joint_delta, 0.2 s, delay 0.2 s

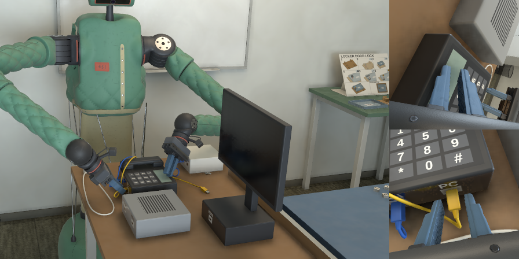R joints 95 34 -121 91 -37 37 -75, 813 -36 41, -8 68 -73, 99 11 0, 29. L joints 42 46 -50 116 -134 60 89, 794 141 85, 59 -43 -69, 30 -67 68, 12. Torso joints 638. Base. Camera 2467 -238 828, -91 26 -32, 25 97 5

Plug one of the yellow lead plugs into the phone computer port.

R502505502501501505499503 L502499499499504507499502 B500500500
